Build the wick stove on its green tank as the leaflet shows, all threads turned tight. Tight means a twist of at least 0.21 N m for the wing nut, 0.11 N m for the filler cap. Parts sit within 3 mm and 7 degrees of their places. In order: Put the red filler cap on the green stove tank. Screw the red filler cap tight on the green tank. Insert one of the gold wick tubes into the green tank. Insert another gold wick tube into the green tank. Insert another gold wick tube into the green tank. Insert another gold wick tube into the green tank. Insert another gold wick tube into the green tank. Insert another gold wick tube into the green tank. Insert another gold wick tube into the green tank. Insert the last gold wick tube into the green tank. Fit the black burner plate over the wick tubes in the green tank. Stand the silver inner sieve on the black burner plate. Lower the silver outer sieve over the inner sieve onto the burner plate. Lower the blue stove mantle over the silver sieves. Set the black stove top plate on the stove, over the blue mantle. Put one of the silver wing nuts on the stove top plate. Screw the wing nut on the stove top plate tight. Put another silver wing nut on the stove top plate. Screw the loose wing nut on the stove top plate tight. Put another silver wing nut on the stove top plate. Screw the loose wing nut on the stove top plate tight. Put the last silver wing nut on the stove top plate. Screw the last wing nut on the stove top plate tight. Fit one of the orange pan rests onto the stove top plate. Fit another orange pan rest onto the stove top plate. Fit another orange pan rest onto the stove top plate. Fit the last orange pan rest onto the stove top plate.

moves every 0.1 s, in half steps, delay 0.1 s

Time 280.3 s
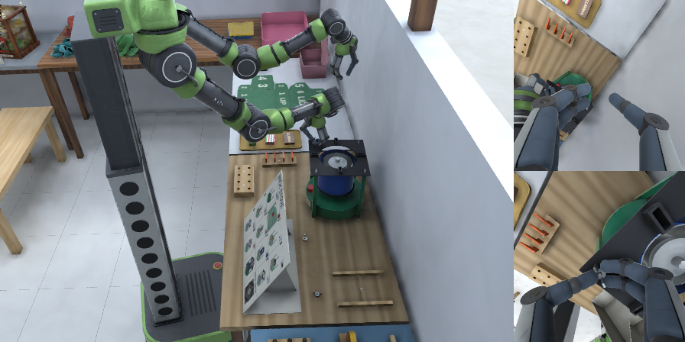C541 R545773606500600500564500423004t500490626i512510631m488512631e483710545 L577721648500600499588500548026t500523645i512479647m488479646e480696630

R495502496500578500500
R495502496500578500500
R495502496500576500500i500488492
R495502496498576499500
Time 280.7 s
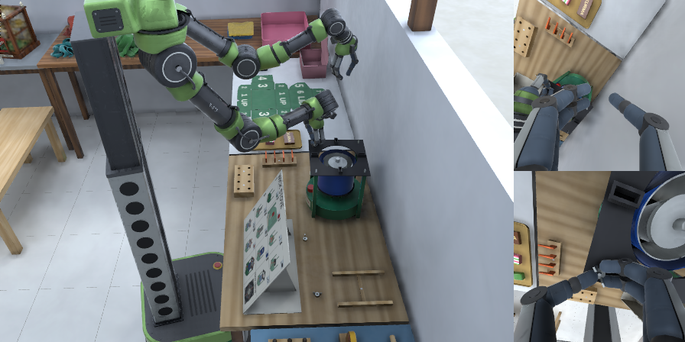C541 R546773606500600500529500404004t500490627i512509631m488511631e477714542 L577721648500600499588500548026t500523645i512479647m488479646e480696630

R495502496498576499500
R495502496498578499500
R495502496500578500500i500488491m500485490
R495502496500574500500
